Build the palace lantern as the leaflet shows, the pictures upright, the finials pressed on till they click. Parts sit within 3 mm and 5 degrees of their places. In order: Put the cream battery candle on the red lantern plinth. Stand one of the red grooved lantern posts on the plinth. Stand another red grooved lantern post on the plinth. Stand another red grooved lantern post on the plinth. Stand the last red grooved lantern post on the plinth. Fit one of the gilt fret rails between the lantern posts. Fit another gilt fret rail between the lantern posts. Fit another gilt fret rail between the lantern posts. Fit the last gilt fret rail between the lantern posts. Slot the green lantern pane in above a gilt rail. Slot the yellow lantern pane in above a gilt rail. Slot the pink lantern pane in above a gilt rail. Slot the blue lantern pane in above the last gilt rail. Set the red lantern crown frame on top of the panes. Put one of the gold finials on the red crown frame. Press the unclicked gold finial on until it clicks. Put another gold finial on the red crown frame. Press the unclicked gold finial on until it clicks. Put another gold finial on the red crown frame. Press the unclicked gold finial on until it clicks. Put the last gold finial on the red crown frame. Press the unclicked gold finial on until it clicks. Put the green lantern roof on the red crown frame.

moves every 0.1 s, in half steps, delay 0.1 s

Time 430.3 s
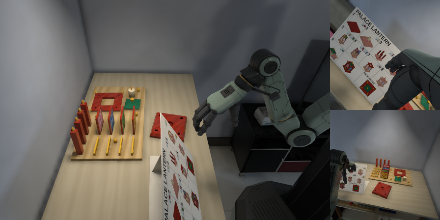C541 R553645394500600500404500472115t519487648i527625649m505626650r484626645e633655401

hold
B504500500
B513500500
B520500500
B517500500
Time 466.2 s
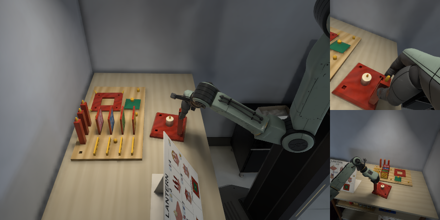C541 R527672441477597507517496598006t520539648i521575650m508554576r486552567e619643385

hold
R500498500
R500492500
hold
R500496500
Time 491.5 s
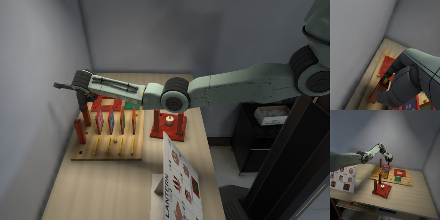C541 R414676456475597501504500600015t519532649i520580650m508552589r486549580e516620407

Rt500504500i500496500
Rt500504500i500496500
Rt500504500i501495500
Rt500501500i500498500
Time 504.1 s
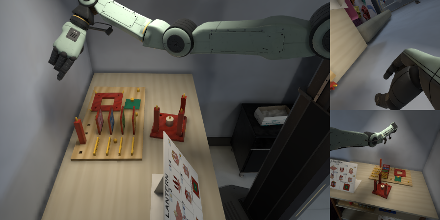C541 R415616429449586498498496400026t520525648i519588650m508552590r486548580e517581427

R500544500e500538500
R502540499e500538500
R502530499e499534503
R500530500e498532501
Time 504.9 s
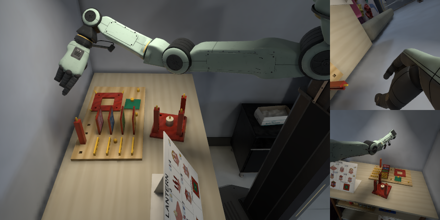C541 R415633429449586498498496400026t520525648i519588650m508552590r486548580e518597427

R500532500e498536501
R499540498e500540500
R499540498e500538500
R502536499e500536500
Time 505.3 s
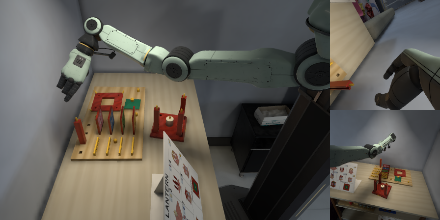C541 R415641429449586498498496400026t520525648i519588650m508552590r486548580e517605427

R502530499e500532500
R500528500e498528501
R500530500e498530501
R500530500e500532500
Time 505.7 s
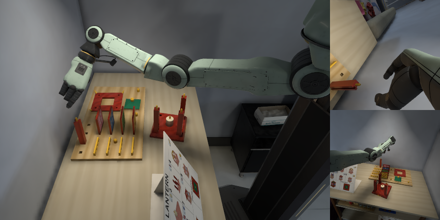C541 R415649429449586498498496400026t520525648i519588650m508552590r486548580e518612427

R500532500e500532500
R500532500e500532500
R502532499e499534503
R500530500e500532500
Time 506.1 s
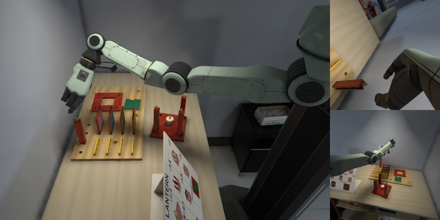C541 R415655429449586498498496400026t520525648i519588650m508552590r486548580e518620427

R500532500e498532501
R500526500e498530501
R500516500e498524501
hold
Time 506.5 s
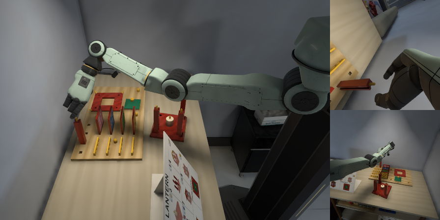C541 R415661429449586498498496400026t520525648i519588650m508552590r486548580e517626427

hold
hold
hold
hold
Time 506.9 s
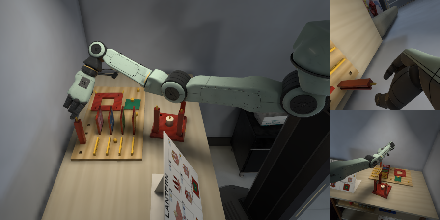C541 R415661429449586498498496400026t520525648i519588650m508552590r486548580e517626427

R500526494t500501500i500497500
R500550487500498500500t500504500i500495500
R501558491i500494500
R499550498t500504500i501494500
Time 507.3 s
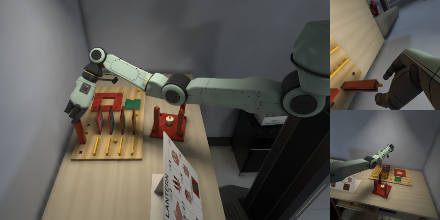C541 R415670427449586497499496400021t520528648i520584650m508552590r486548580e518630426

R500538500t500503500i501494500
R502522499t500503500i501494500
R500510500t500503500i501494500
R500504500t499503500i500495500
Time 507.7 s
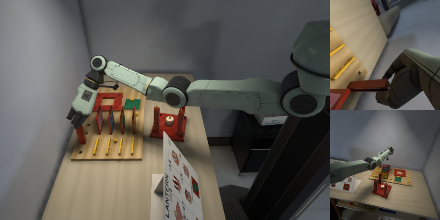C541 R415676427449586497499496400014t520531648i521577650m508552590r486548580e518631426

Rt499503500i500495500
Rt500504500i500495500
Rt500499500i500499500
Rt501505499i501494498m500500499r500500499
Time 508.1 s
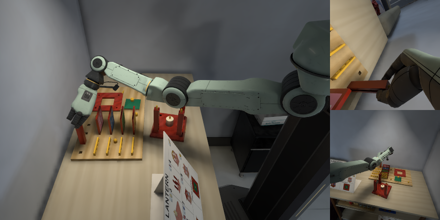C541 R415676427449586497499496400011t519533649i521573651m508552590r486548580e518632426

R500502500t501510497i502489496m500499496r500500496
Rt501515496i502487495
Ri502488496m500500496r500500496
Ri502487496m500500496r500500497
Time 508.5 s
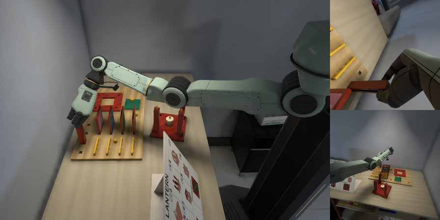C541 R415676428449586497499496400008t519534648i521571650m508552585r486548575e518632426

Rt502514497m500500496r500500497
Rm500500496r500501497
hold
Rm500500496r500501497
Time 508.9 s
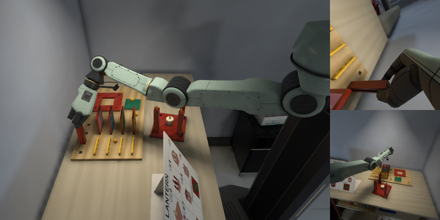C541 R415676427449586497499496400008t519535648i521571650m508552581r486549571e518632426

R499496498
R499490498m500500497r500501497e498488501
R500480500m500501498e500476500
R500472500e501470502
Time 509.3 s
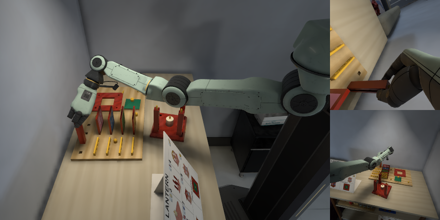C541 R415673427449586497499496400008t519535648i521571650m508553577r486550568e518629426

R502466499m500501498r500501499e500468500
R500460500e500460500
R500454500e498454501
R500448500e498454501
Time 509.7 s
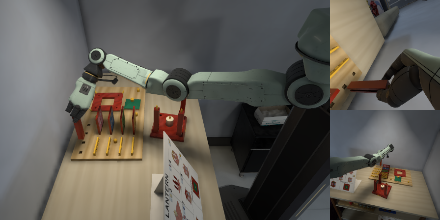C541 R415665427449586497499496400009t519535648i521571650m508554575r486551567e518620426

R500446500e500456500
R502452499e500458500
R502454499e500456500
R500458500e500456500
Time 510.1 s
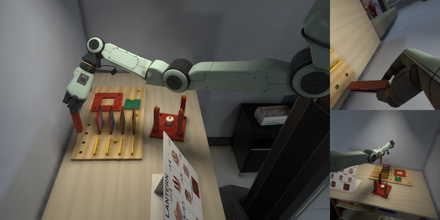C541 R415654427450586497499496400009t519535648i521571650m508554575r486551567e518610426

R500458500e500456500
R500454500e500456500
R500456500e500456500
R500458500e500456500
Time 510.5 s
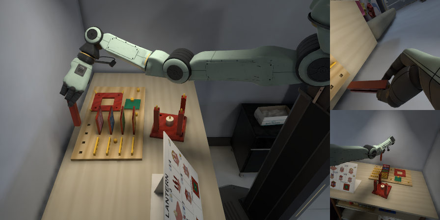C541 R415644428449586497499496400009t519535648i521571650m508554575r486551567e518600426

R500456500e500456500
R500454500e500458500
R502458499e500460500
R501462497e500460500
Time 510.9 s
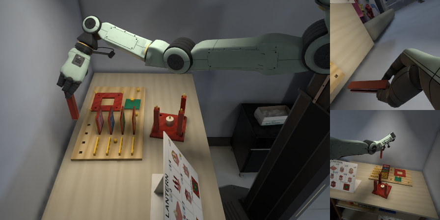C541 R415633427449586497499496400009t519535648i521571650m508554575r486551567e518591426

R499460498e500456500
R500456500e500456500
R500454500e501456502
R500456500e501456502
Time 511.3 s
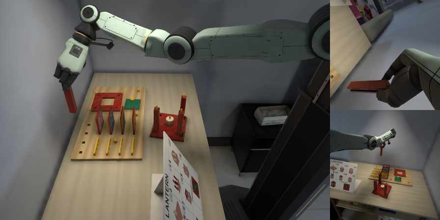C541 R415624427449586497499496400009t519535648i521571650m508554575r486551567e518581426

R500458500e500458500
R502460499e501460502
R502458499e501458502
R500456500e500456500
